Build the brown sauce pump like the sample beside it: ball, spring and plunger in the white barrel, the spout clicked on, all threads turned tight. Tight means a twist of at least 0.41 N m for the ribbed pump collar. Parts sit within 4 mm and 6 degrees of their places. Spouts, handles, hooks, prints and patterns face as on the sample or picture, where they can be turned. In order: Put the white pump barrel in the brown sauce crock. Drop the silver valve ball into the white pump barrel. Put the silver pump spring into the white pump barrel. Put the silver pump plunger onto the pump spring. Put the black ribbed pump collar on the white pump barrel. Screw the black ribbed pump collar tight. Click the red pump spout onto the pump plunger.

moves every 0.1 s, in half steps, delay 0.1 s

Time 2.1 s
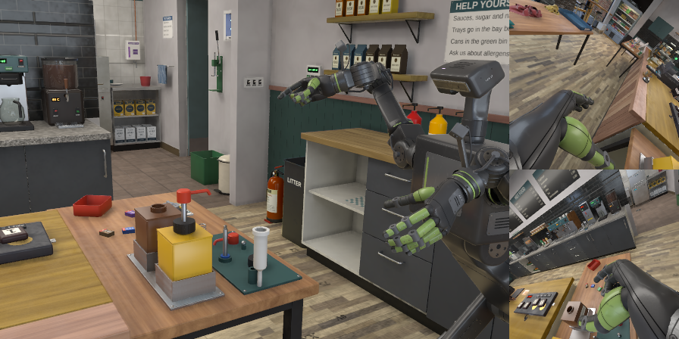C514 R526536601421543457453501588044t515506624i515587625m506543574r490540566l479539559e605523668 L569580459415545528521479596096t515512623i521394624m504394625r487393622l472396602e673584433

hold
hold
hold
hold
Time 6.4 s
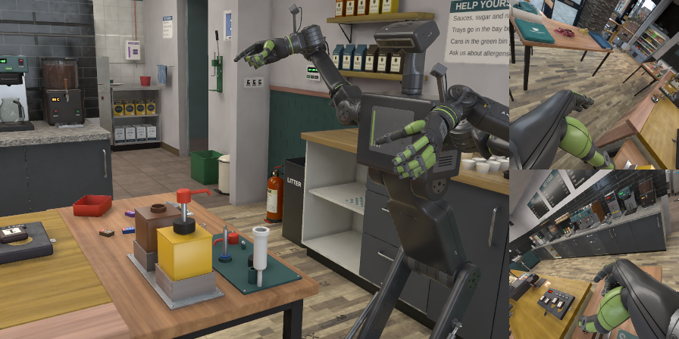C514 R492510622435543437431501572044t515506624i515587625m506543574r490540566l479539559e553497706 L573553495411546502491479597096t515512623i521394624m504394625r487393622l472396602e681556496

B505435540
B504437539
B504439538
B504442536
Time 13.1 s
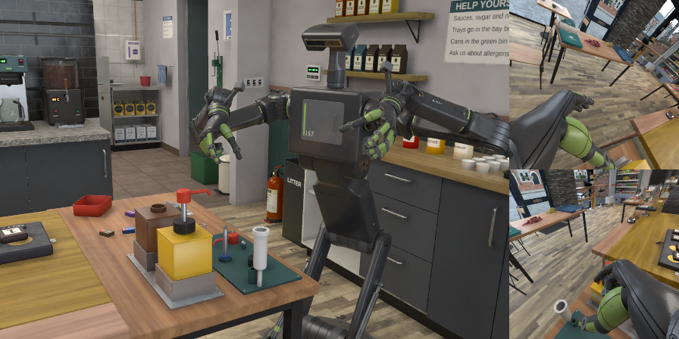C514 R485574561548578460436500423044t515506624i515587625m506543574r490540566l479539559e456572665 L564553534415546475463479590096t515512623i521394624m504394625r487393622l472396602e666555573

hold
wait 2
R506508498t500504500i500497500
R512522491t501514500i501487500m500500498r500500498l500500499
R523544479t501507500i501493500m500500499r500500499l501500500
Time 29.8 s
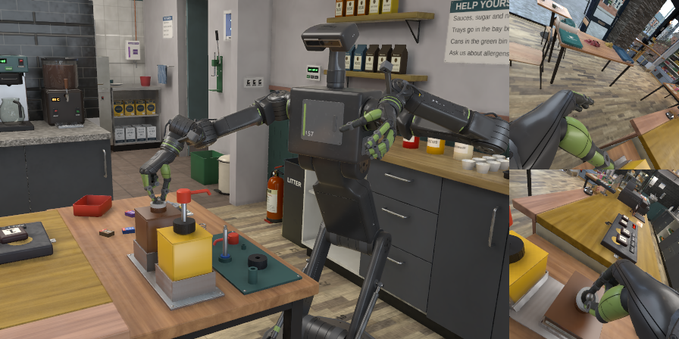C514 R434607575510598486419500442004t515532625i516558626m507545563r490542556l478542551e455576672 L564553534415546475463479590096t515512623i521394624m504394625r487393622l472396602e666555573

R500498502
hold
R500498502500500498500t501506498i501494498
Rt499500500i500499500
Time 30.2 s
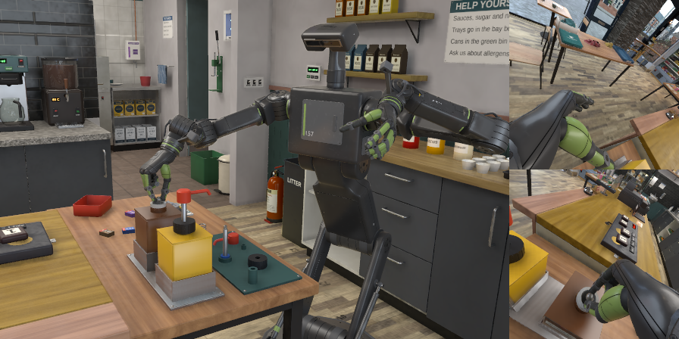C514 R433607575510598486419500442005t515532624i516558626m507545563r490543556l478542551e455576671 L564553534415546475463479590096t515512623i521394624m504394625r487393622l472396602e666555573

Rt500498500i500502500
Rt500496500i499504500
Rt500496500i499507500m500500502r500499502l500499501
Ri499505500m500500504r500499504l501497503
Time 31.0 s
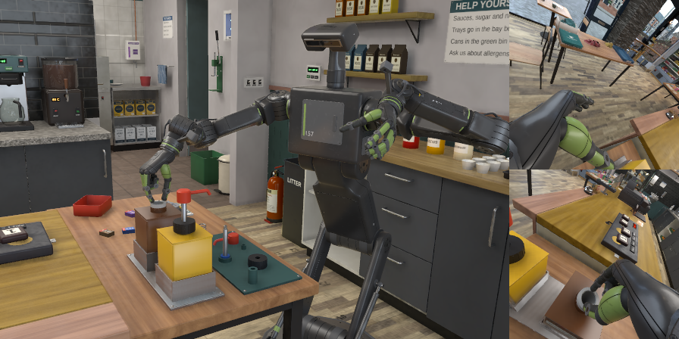C514 R434607575511598486419500442012t515528625i515566626m507544570r490541562l478540555e455576671 L564553534415546475463479590096t515512623i521394624m504394625r487393622l472396602e666555573

R501466516498502500500r500500502l501499504
R510458532496504498500m499500502r500500501
R521468553492506496500
R538490576488510493500m500500501e484516581
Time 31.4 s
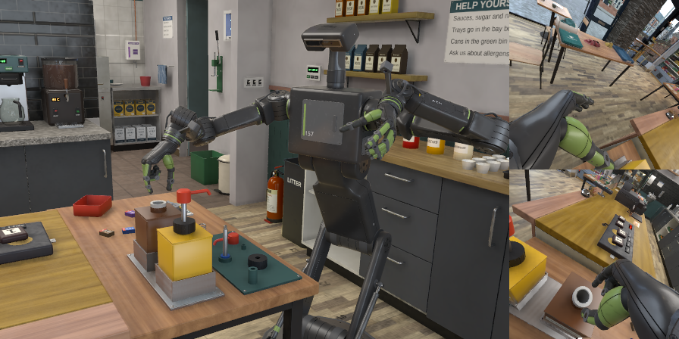C514 R435600579511598483417499444026t515519625i515575626m506544574r490540566l479539559e453575674 L564553534415546475463479590096t515512623i521394624m504394625r487393622l472396602e666555573

R549508591483512491500e488520601
R551516597483512491500
R551528595481514489500
R549546589481514489500
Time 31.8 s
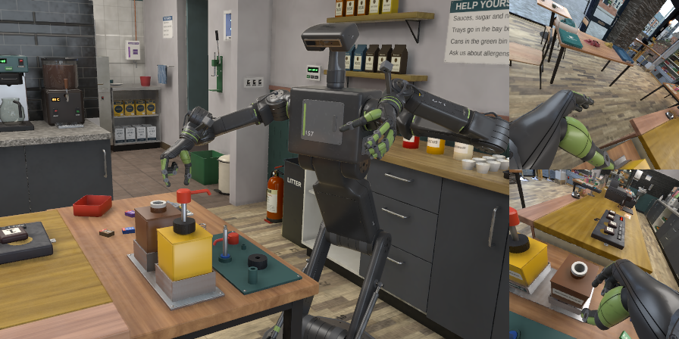C514 R447603600515594468412498453027t515518625i515576626m506544574r490540566l479539560e451580701 L564553535414546475463479590096t515512623i521394624m504394625r487393622l472396602e666555573

R544564580481514489500
R538580566481514489500
R531586554481514489500e526508577
R525586545483512491500e525508559
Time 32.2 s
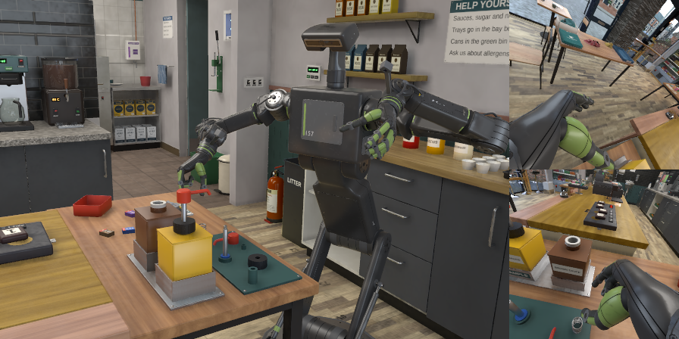C514 R456619615517586453407499464027t515518625i515576626m506544574r490540566l479539560e456583722 L564553535415546475463479590096t515512623i521394624m504394625r487393622l472396602e666555572

R518572531488508493500e520510539
R511550521492506496500
R507526512496504498500
R502508506
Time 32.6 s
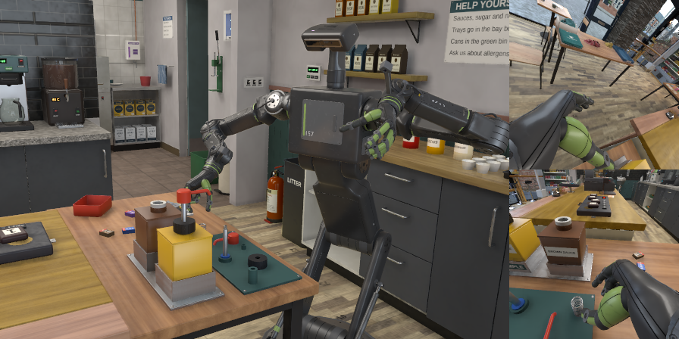C514 R458631619518582446405500468027t515518625i515576626m506544574r490540566l479539560e459584728 L564553535415546475463479590096t515512623i521394624m504394625r487393622l472396602e666556572

hold
hold
hold
R504508494
R507520484
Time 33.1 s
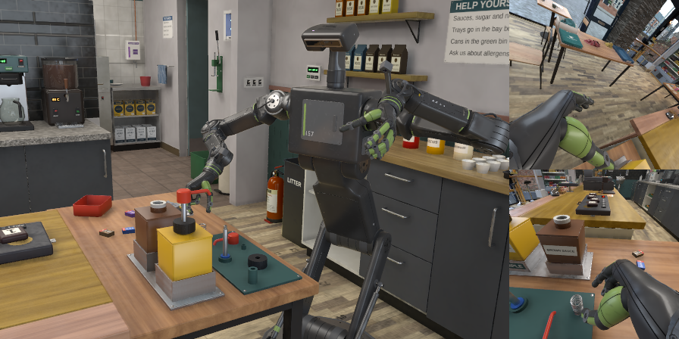C514 R458631620518582446405500469027t515518625i515576626m506544574r490540566l479539560e460585729 L564553535415546475463479590096t515512623i521394624m504394625r487393622l472396602e666556572

R511536473
R512544469t500506500i500493500
R511538473
R507524484t500505500i500492500
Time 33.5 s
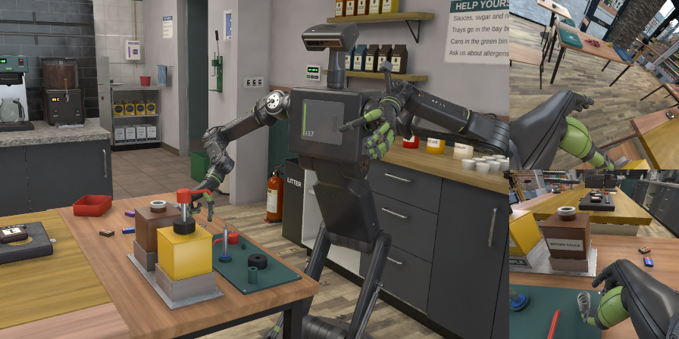C514 R460639614518582446405500468024t515520625i515574626m506544574r490540566l479539560e462593723 L564553535415546475463479590096t515512623i521394624m504394625r487393622l472396602e666556572

R504510494t500505500i500492500
Rt500505500i500492500
Rt500505500i500492500
Rt500503499i500494498
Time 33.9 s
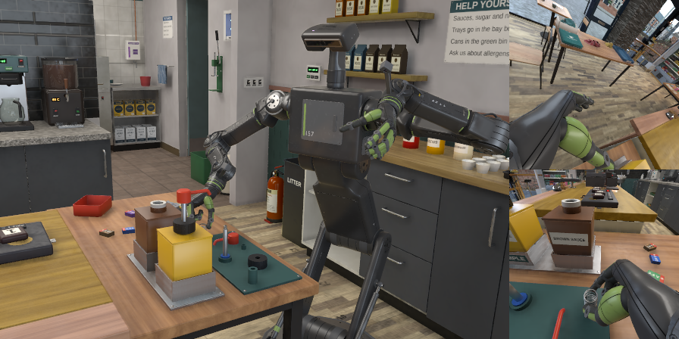C514 R461642612518582446405500468013t515526625i515564627m506544574r490540566l479539560e464596721 L564553535415546475463479590096t515512623i521394624m504394625r487393622l472396602e666556572

Rt501507498i502491497m500500498r500500499l500500499
Rt501512496i502487495m500500497r500500497l501500497
Rt501514496m500500497
Rm500500497r500500497l501500497
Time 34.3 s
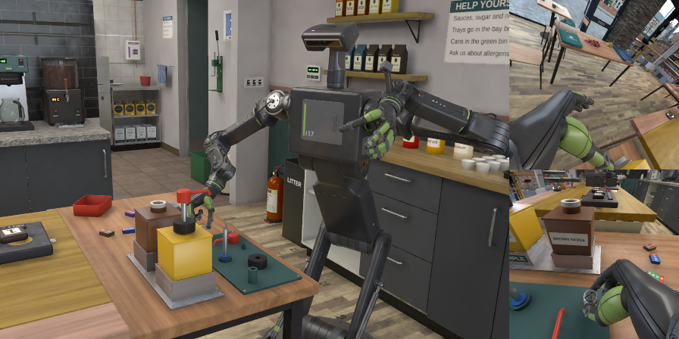C514 R461642612518582446405500469012t515526624i515562626m506544573r490540564l479539558e463596721 L564553534415546475463479590096t515512623i521394624m504394625r487393622l472396602e666556572

Rt501512497m500500497r500500497
Rm500500497l500500498
R500496502m500500497r500500497l500500498
R500486502
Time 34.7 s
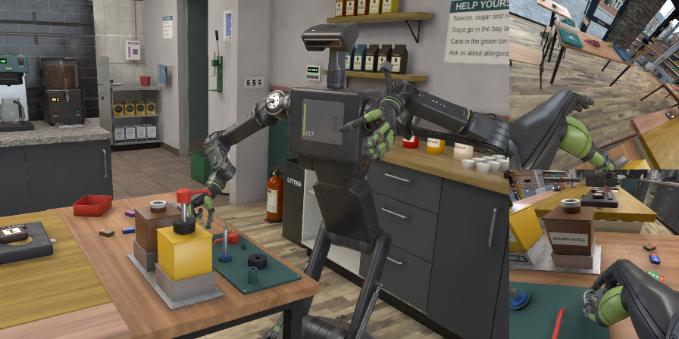C514 R461642612518582446405500469012t515526624i515562626m507544569r490540561l479539555e464596721 L564553534415546475463479590096t515512623i521394624m504394625r487393622l472396602e666556572

R500470502m500500497r500501497l500501498
R498442498
R496420492m500500497l500501498
R487406483e473466477
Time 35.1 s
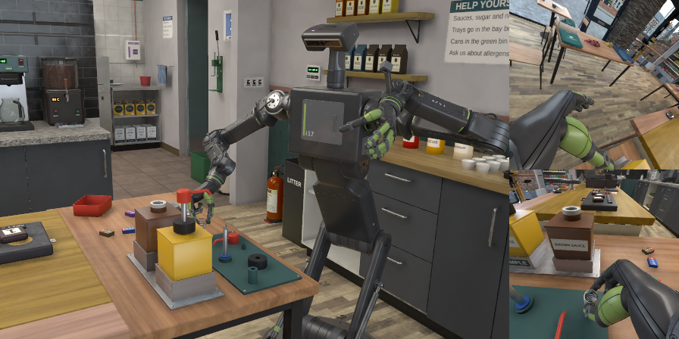C514 R461635611518582446405500469012t515526624i515562626m507544566r490541558l479540553e462594721 L564553535415546475463479590096t515512623i521394624m504394625r487393622l472396602e666556572

R481400475m500501498r500501499l500501499
R476400471500498500500
R476402467
R474402467500498500500r499501499l500501500
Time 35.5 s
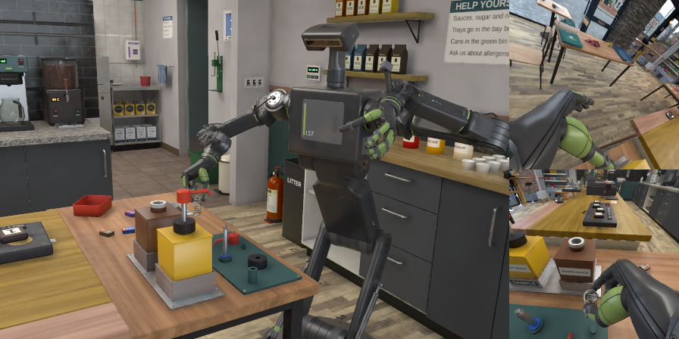C514 R457615606518582446405500468013t515526624i515562626m507545563r490542557l478541551e456587714 L564553534415546475463479590096t515512623i521394624m504394625r487393622l472396602e666555572

R474402467
R468408460500498500500e481470441
R461422448e484470433
R450450435498498500500
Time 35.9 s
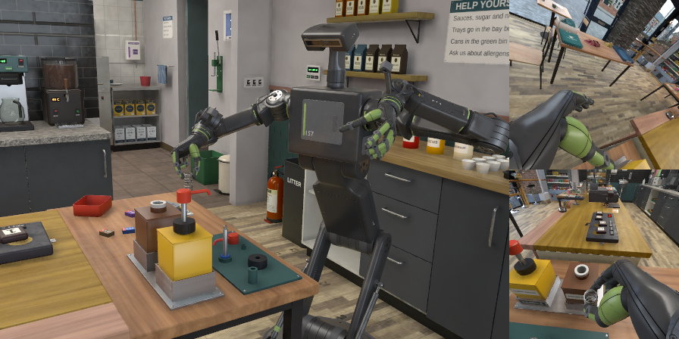C514 R450594597519583447406500467013t515526624i515562626m507545563r490542556l478542551e452582703 L564553535415546475463479590096t515512623i521394624m504394625r487393622l472396602e666555572

R444480427
R444510431
R451526441500500500500
R466528460
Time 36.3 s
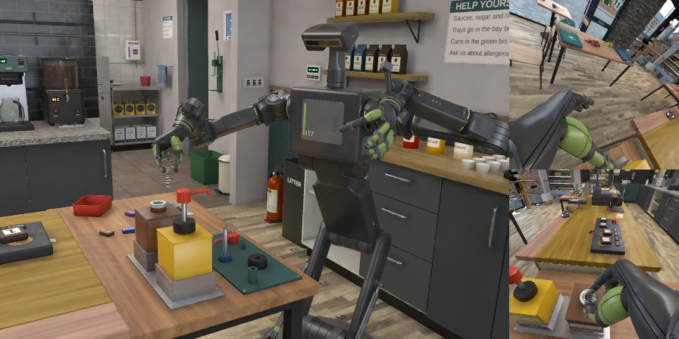C514 R437590580520582447406501465013t515526624i515562626m507545563r490542556l478542551e452579685 L564553534415546475463479590096t515512623i521394624m504394625r487393622l472396602e666555573

R481520477
R492510492498500502500
hold
hold
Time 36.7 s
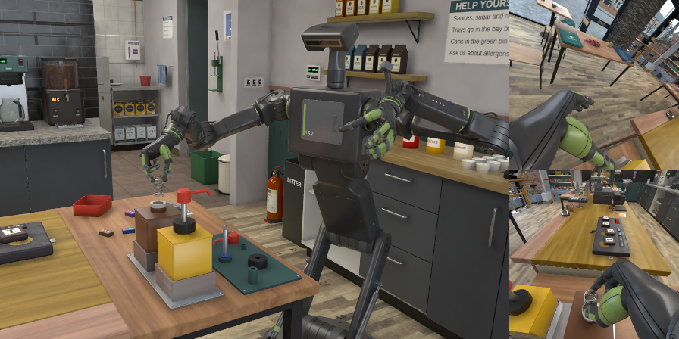C514 R433593575520582447406500465013t515526624i515562626m507545563r490542556l478542551e453580682 L564553534415546475463479590096t515512623i521394624m504394625r487393622l472396602e666555573

hold
hold
hold
R500510496510500501500
R499520490520500503500
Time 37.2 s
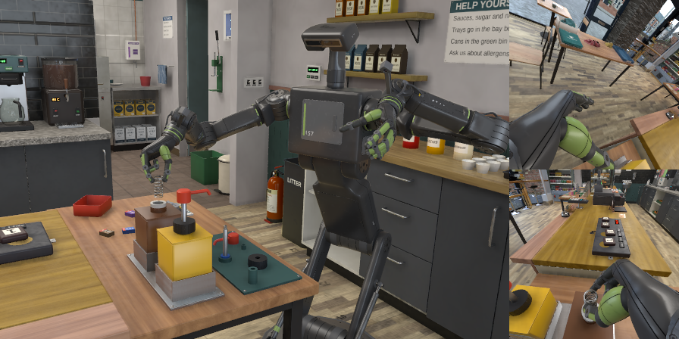C514 R433594575520583448406500465013t515526624i515562626m507545563r490542556l478542551e453580681 L564553534415546475463479590096t515512623i521394624m504394625r487393622l472396602e666555573

R502520492
R502518498504500502500
R500514500
R500510500
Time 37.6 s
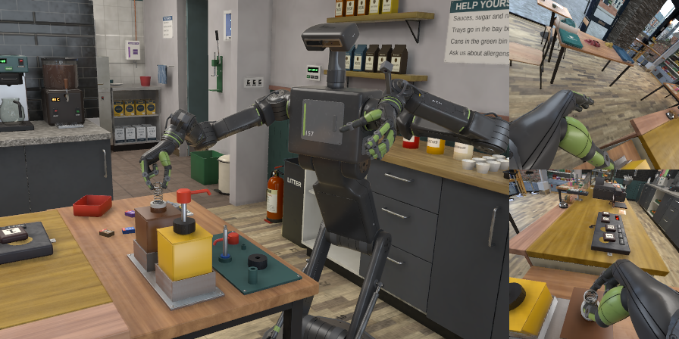C514 R433599573518587455406502465013t515526624i515562626m507545563r490542556l478542551e454580678 L564553534415546475463479590096t515512623i521394624m504394625r487393622l472396602e666555573

R500510502
R500512504
R498518508494500496500t502512498i502489497r500501500
R497524512486500495500e500518528
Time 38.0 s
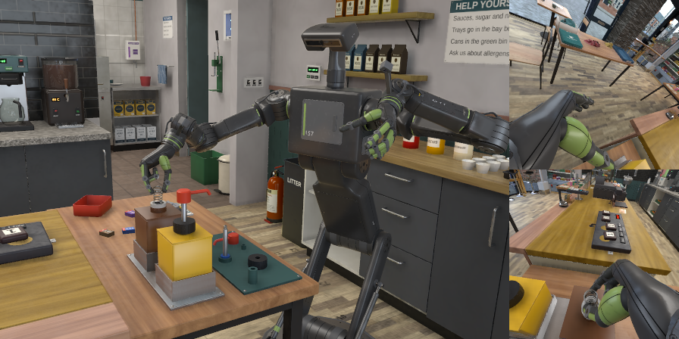C514 R433601573518587455406502465013t515526624i515562626m507545563r490542556l478542551e454581678 L564553535415546475463479590096t515512623i521394624m504394625r487393622l472396602e666555573

R497526512488500495500e500516528
R498526508494500496500
R500516504496500500500
hold
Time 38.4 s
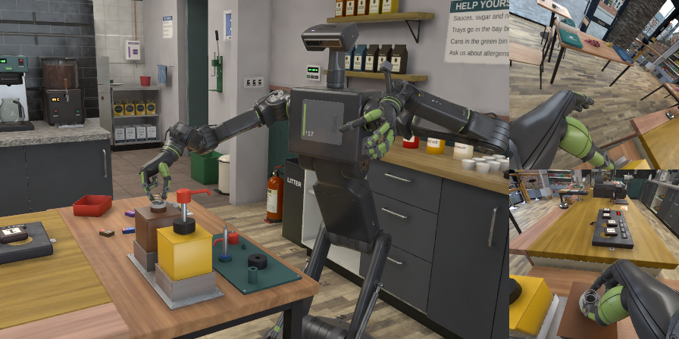C514 R433607575522583449406503465013t515526625i516563626m507545563r490543556l478542551e455585683 L564553535415546475463479590096t515512623i521394624m504394625r487393622l472396602e666555573

hold
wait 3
Rt501511497i501491497
Rt500501500i501504501m499495508
Rt500487502i501517502m498505537r500499502l501499501
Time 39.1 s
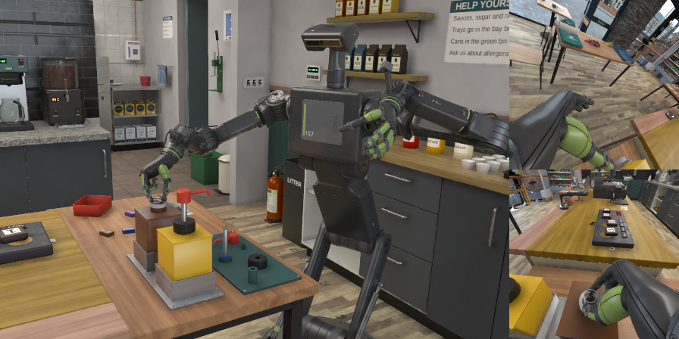C514 R433608575521583448406502465013t516526625i516563626m507545563r490543556l478542551e455585684 L564553534415546475463479590096t515512623i521394624m504394625r487393622l472396602e666555572

Rt500471501i505532501m497539558r500499504l501498503
Rt499467499i506534498m499561548r500499505l501498506
Rt500478497i506523496m501553521r500499504l500499504
Rt500487497i504512497m503525503
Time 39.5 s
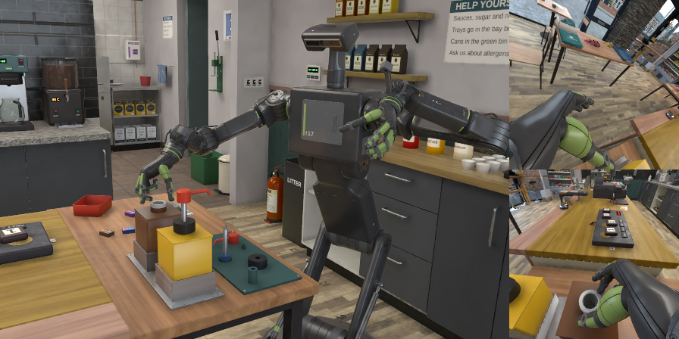C514 R433608575521583448406502465083t515496625i521599626m504589625r490542561l479540556e455585684 L564553534415546475463479590096t515512623i521394624m504394625r487393622l472396602e666555572

Rm502510499r500500502l500500502
Rr500500502
Rm500503500r500500502
R498492506t500511501i500488501m500488500r500499503l501500502
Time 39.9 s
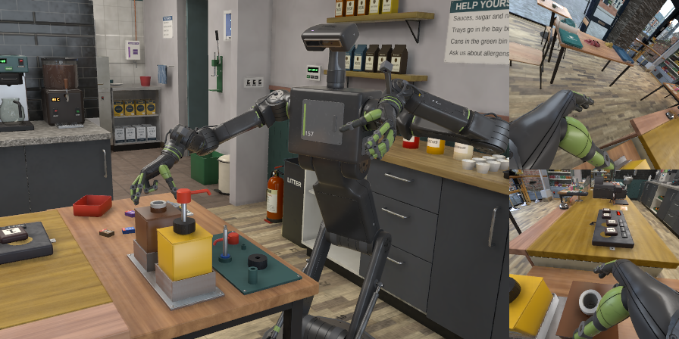C514 R433608575521583448406502465096t515488623i524606624m507606625r490541564l478540558e455585684 L564553534415546475463479590096t515512623i521394624m504394625r487393622l472396602e666555572

R497480512m500488500
R501470520502498500500t500514501i500487500m500489500
R515466525504494504500t500512500i500488500m500488500
R543472522506486508500t500512500i500487500m500488500
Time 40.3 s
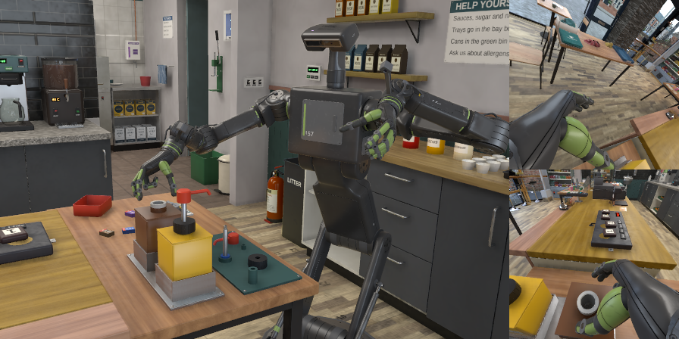C514 R433604577521583448407502465079t515500624i524593625m507594625r490540566l479539560e454584685 L564553534415546475463479590096t515512623i521394624m504394625r487393622l472396602e666555572

R573486514511480511500t500512500i500488500m500488500
R595498509515474513500t500511500i500488500m500488500
R606502504517472515500t500510500i500488500m500488500
R610504504517470517500t500509500i500495500m500493500e503494476
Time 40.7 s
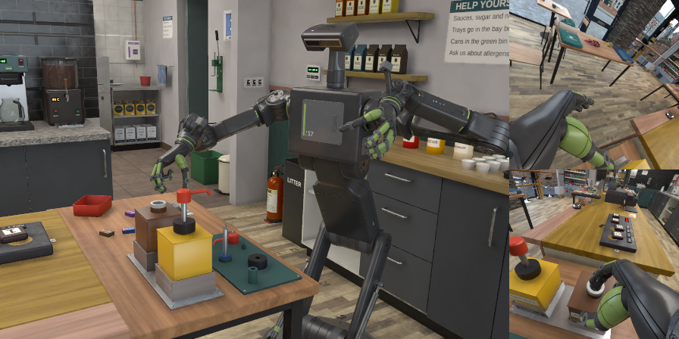C514 R447601581521588458413498452047t515515625i524576625m506578625r490540566l479539560e453583686 L564553535415546475463479590096t515512623i521394624m504394625r487393622l472396602e666555572

R610504506517470517500t500504500i500496500m500495500
R610506506517468515500t500503500m500497500
R608510504517468515500t500501500i500499500m500499500
R592522499519466517500t500506499i499497499m500497499r500500499l500500499
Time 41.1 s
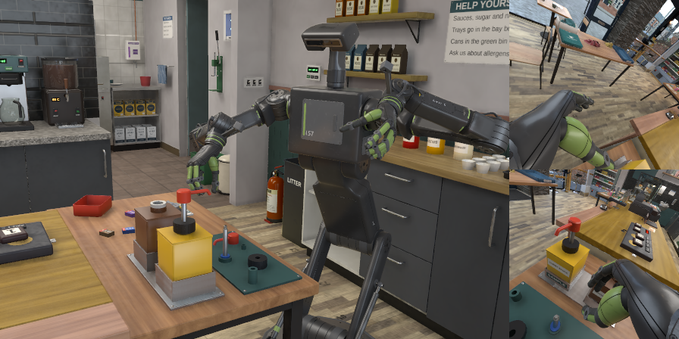C514 R471603582517595474427495432032t515523625i524569625m506569625r490540566l479539560e454582680 L564553534415546475463479590096t515512623i521394624m504394625r487393622l472396602e666555573

R566538490519464519500t500502500i500498500m500498500l500499500
R533554484519466519500t500506499i500497500m500497499r500500499l500500499
R503566478517468517500t500499500i500501500m500501500r500500501l500500501
R485558479513474513500r500500501e505498486
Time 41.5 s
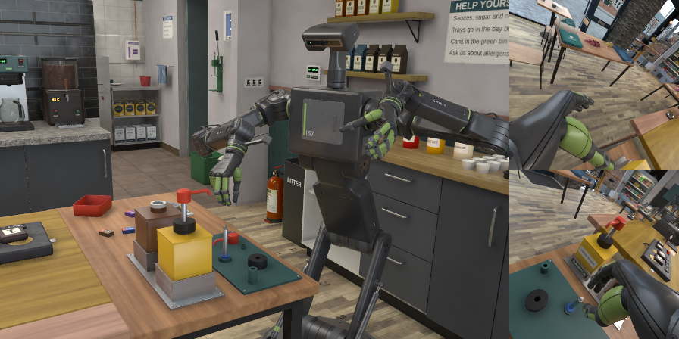C514 R486612580507599492447497415025t515527624i524566625m506567625r490540565l479539559e458583670 L564553534415546475463479590096t515512623i521394624m504394625r487393622l472396602e666555572

R481540487509484510500
R488520495504492506500
R496506500l501500500
R498498502
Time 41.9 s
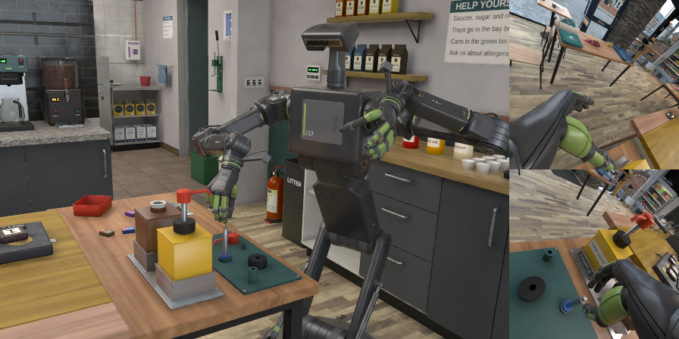C514 R483622577500600501460500408028t515526624i523568625m506568625r490540566l478539560e459583668 L564553534415546475463479590096t515512623i521394624m504394625r487393622l472396602e666555573

hold
hold
R498508504
R498520504
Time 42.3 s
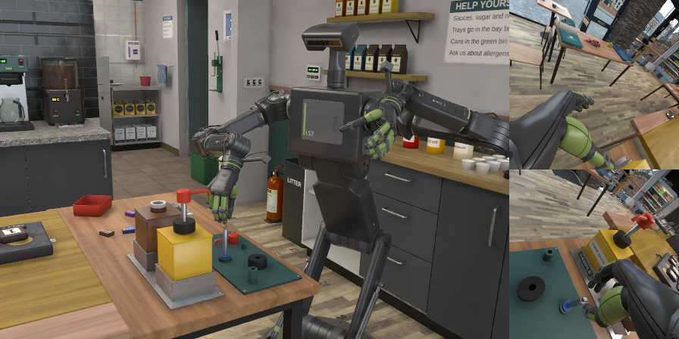C514 R482623577500600500460500408028t515526624i523568625m506568625r490540566l479539560e459584668 L564553534415546475463479590096t515512623i521394624m504394625r487393622l472396602e666555573

R500540506
R500554506
R500558504
R500552502t500505500i500496500m500495500
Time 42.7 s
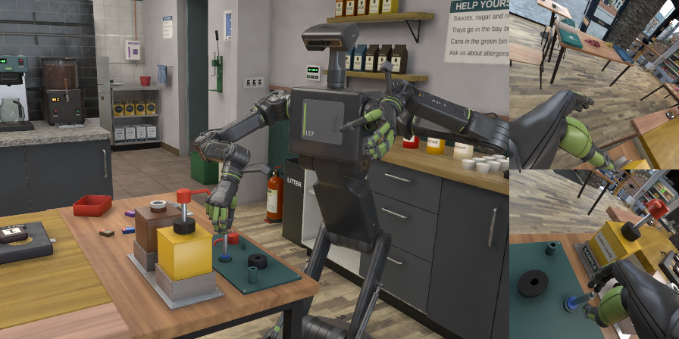C514 R482632577500600501460500408028t515526624i523568625m506568625r490540566l479539560e460587670 L564553534415546475463479590096t515512623i521394624m504394625r487393622l472396602e666555573

R500538502t500511500i500489500m500489500
R500524502t500508500i500492500m500492500
R500510504t500504499i500499499m500498499r500500499l500500499
Rt500503500i500497500m500497500
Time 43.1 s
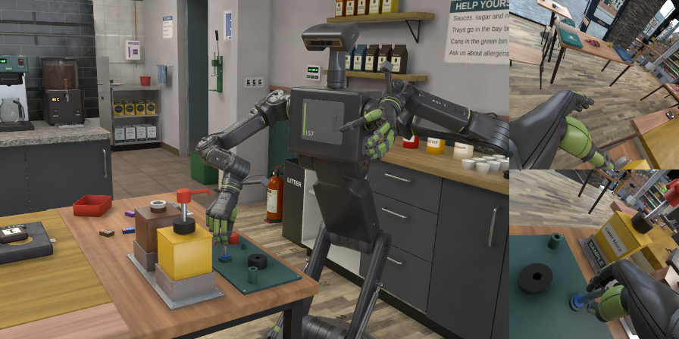C514 R483640577500600500460500408010t515534624i523560625m506559625r490540566l479539560e462591671 L564553534415546475463479590096t515512623i521394624m504394625r487393622l472396602e666555573

R498498502t500503499i500498500m500498500
Rt501509497i499495499m499495498r500500498l500500498
Rt501515494i499493497m499493496r500500497l500500497
Rt501514495r500500497l501500497
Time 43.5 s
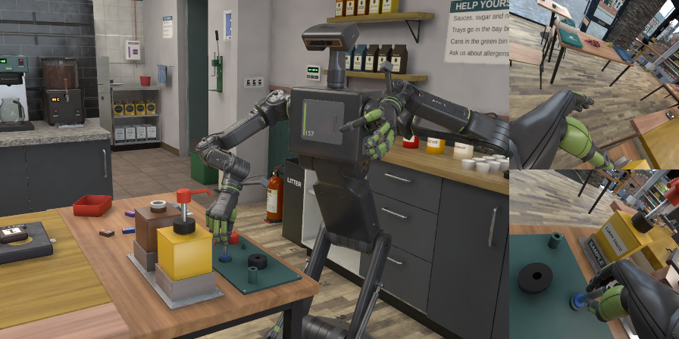C514 R482640577500600500460500408007t516537623i523558625m506557624r490540564l479539558e462591671 L564553534415546475463479590096t515512623i521394624m504394625r487393622l472396602e666555573

Ri499493498m500494498r500500497l501501497
Rr500500497
Ri498493498r500500497l500500498
Ri498492497m500494497r500501497l500500498
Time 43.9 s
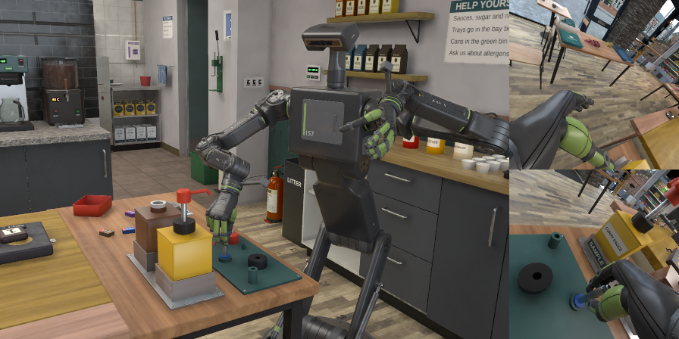C514 R482640577500600500460500408005t515537623i524558625m506557624r490540560l479540554e462591671 L564553534415546475463479590096t515512623i521394624m504394625r487393622l472396602e666555573

hold
Rr500501498l500501498
R500496504
R500484504
R498468502r499501499l500501499
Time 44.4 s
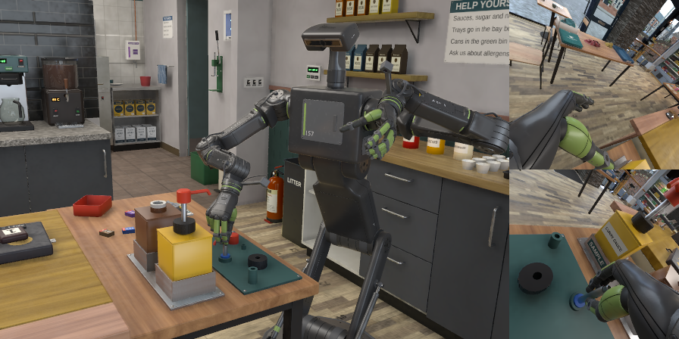C514 R483639577500600500460500408005t515537623i523558625m506557624r490541557l478541552e462591671 L564553534415546475463479590096t515512623i521394624m504394625r487393622l472396602e666555573

R494444502e486472493
R486422503500502500500e480460493
R472406502500504500500r500501499
R462400500500506498500
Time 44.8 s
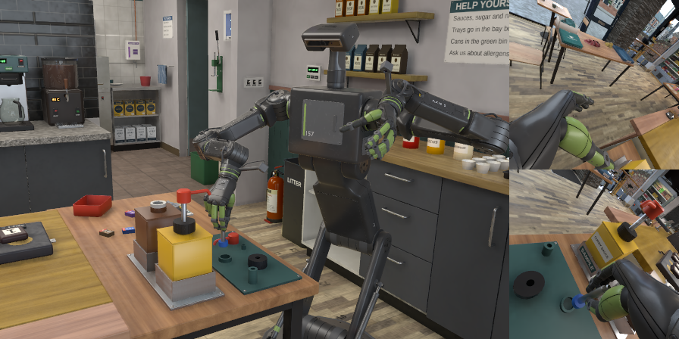C514 R479623577500600500459500409005t515537623i523558625m506557624r490542556l478542551e458583670 L564553534415546475463479590096t515512623i521394624m504394625r487393622l472396602e666555572

R456402500500506498500
R456402500500506500500
R454402501500508500500
R450404501500508500500
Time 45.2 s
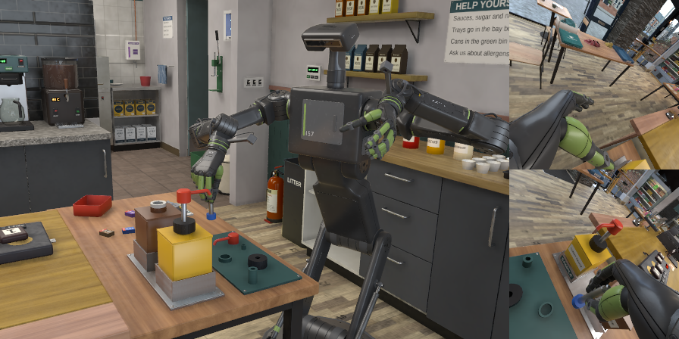C514 R471605577500600500455500411005t515537623i523558625m506557624r490543556l478542551e455576669 L564553534415546475463479590096t515512623i521394624m504394625r487393622l472396602e666555572

R438414499500508500500e490448493
R426428498500508500500e490452499
R410456499500508500500
R402486499500508500500
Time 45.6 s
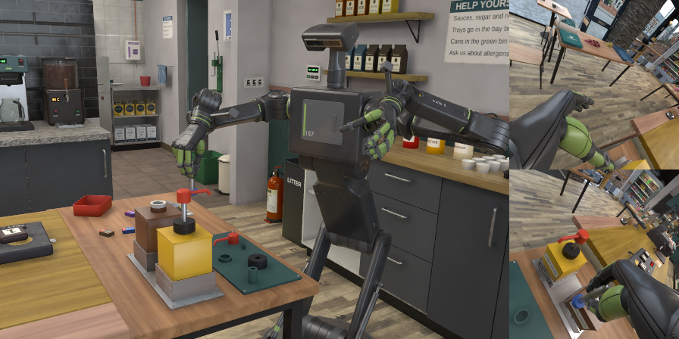C514 R456588576501600500449501414005t515537623i523558625m506557624r490543556l478542551e453565668 L564553534415546475463479590096t515512623i521394624m504394625r487393622l472396602e666555573

R406510499498508502500
R420524498498508502500
R444526499
R468518500
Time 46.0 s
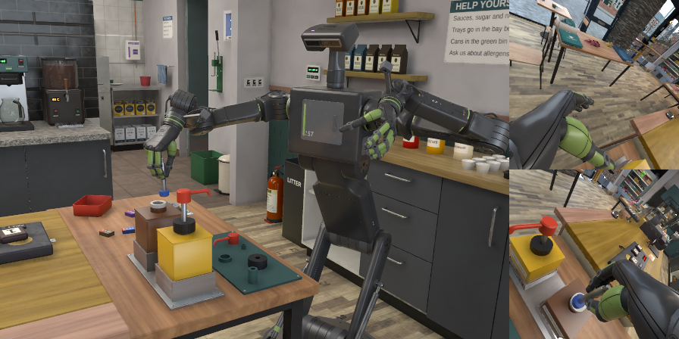C514 R435591575500600500444501417005t515537623i523558625m506557624r490543556l478542551e453564668 L564553534415546475463479590096t515512623i521394624m504394625r487393622l472396602e666555573

R488508503
R498500504
hold
R500498502500502500500
